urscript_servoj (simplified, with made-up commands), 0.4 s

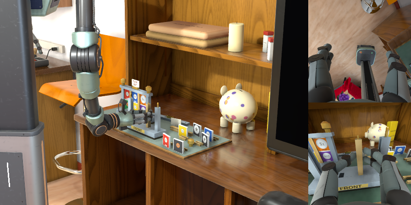R joints -21 1 52 -124 -70 -114, 270 -431 97, 64 -77 -1, -77 -64 -1, 15, tips 0 -17 144, 12 15 146, -12 15 146. L joints 37 -9 68 -7 -106 93, 599 165 285, 0 0 -100, 0 -100 0, 126, tips 0 75 145, 12 -74 147, -12 -74 147. Torso joints 945. Base. Camera -1696 -587 741, 95 6 -29, 6 -100 0
right: servoj([-0.3681, 0.0229, 0.9079, -2.1699, -1.2210, -1.9877])
right: rq_move(225)
right: set_thumb([0.000, -0.017, 0.144])
right: set_index([0.012, 0.015, 0.146])
right: set_middle([-0.012, 0.015, 0.146])
left: servoj([0.6539, -0.1580, 1.1929, -0.1309, -1.8513, 1.6314])
left: rq_move(0)
left: set_thumb([0.000, 0.075, 0.145])
left: set_index([0.012, -0.074, 0.147])
left: set_middle([-0.012, -0.074, 0.147])
set_torso([0.945])
set_base([0.000, 0.000, 0.0000])

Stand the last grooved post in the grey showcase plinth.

right: servoj([-0.3998, -0.0128, 0.9193, -2.1998, -1.2514, -1.9830])
right: rq_move(215)
right: set_thumb([0.000, -0.019, 0.145])
right: set_index([0.012, 0.018, 0.146])
right: set_middle([-0.012, 0.018, 0.146])
left: servoj([0.6528, -0.1576, 1.1939, -0.1304, -1.8506, 1.6312])
set_base([0.000, 0.000, 0.0001])
